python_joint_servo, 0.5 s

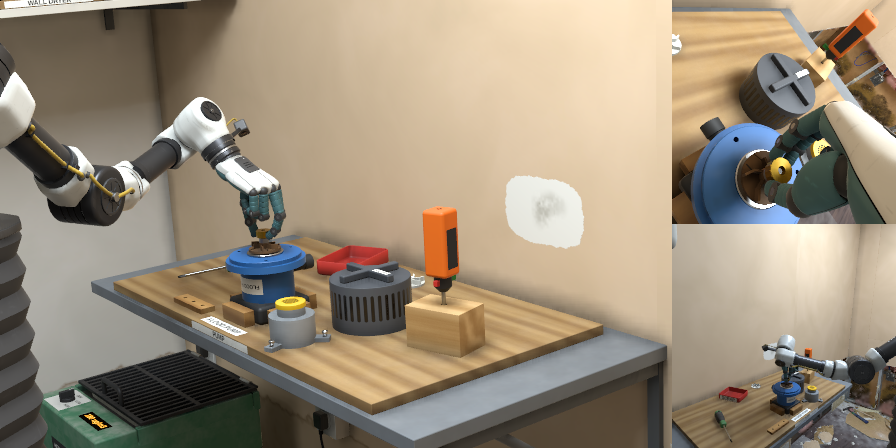R joints 44 -5 57 -42 -103 89, 569 -292 175, 0 0 -100, -8 -100 0, 19, tips 15 30 125, 24 63 126, 7 65 126, -10 40 66, -22 39 59. Torso joints 449. Base. Camera -1123 -1270 640, 87 43 -23, 43 -90 -7
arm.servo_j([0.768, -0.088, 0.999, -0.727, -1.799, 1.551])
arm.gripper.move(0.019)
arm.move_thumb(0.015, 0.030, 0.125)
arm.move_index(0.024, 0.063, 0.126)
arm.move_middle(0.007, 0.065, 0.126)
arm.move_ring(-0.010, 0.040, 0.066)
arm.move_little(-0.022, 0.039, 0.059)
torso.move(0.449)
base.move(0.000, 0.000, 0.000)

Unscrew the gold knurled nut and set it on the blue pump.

arm.servo_j([0.500, 0.016, 1.536, -0.320, -1.481, 0.511])
arm.gripper.move(0.001)
arm.move_thumb(0.016, 0.046, 0.120)
arm.move_index(0.023, 0.055, 0.123)
arm.move_middle(0.006, 0.056, 0.123)
arm.move_ring(-0.010, 0.040, 0.061)
arm.move_little(-0.020, 0.039, 0.055)
